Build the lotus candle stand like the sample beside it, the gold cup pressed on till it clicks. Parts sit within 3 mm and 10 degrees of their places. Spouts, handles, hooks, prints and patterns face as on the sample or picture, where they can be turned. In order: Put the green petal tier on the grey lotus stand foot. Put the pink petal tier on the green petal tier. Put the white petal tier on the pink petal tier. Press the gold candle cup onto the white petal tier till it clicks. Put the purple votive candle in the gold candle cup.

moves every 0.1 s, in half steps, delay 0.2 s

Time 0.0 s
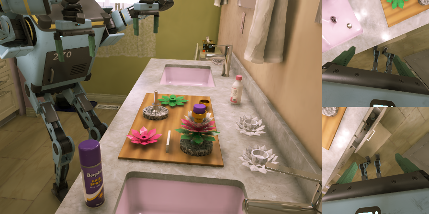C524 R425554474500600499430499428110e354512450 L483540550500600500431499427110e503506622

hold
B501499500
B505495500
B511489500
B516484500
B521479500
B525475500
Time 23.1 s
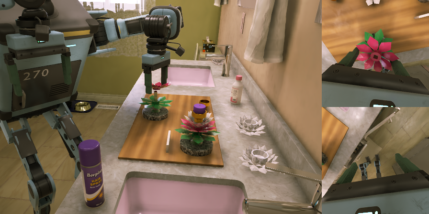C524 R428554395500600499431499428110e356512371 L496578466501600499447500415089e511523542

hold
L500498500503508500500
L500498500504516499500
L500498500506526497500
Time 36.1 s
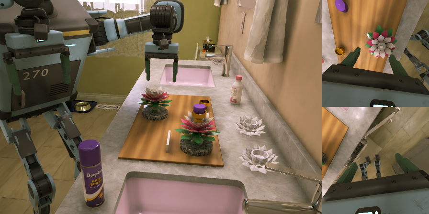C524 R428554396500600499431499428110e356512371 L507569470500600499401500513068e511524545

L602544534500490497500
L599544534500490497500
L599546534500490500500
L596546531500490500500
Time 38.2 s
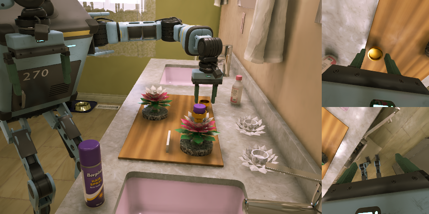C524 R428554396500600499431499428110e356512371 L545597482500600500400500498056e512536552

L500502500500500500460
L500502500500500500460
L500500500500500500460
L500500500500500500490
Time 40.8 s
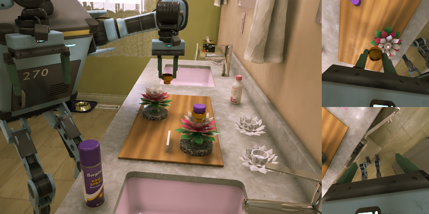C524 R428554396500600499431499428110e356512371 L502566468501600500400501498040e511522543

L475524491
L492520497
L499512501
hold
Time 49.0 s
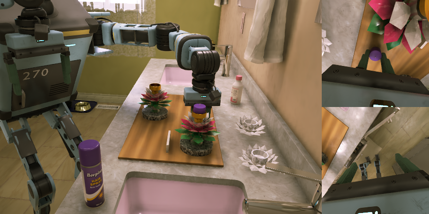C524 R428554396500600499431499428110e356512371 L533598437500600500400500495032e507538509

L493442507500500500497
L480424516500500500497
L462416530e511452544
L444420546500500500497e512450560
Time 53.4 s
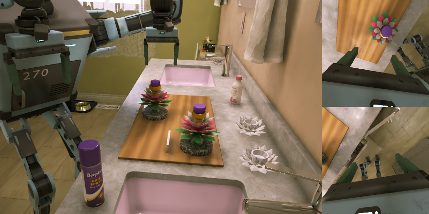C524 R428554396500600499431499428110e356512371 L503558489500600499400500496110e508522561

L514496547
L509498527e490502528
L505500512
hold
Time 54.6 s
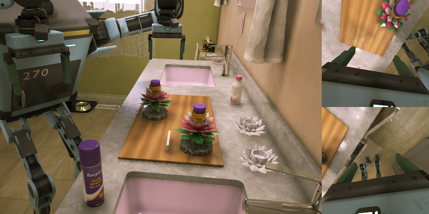C524 R428554396500600499431499428110e356512371 L505557498500600499400500496110e505525571

done
